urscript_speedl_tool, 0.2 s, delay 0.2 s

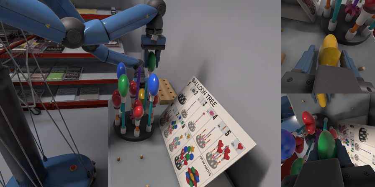R 63 295 723, 0 100 0, 99 0 15, 38. L 39 559 843, 13 57 -81, -99 0 -15, 63. Base. Camera 622, 3 53 85, 100 -6 0

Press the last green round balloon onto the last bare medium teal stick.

speedl(in_tool([0.005, -0.002, 0.028, 0.00, 0.00, 0.00]), a=5) # right
rq_move(158) # right
speedl(in_tool([0.000, 0.000, 0.000, 0.00, 0.00, 0.00]), a=5) # left
rq_move(85) # left
set_base([0.000, 0.000, 0.00])
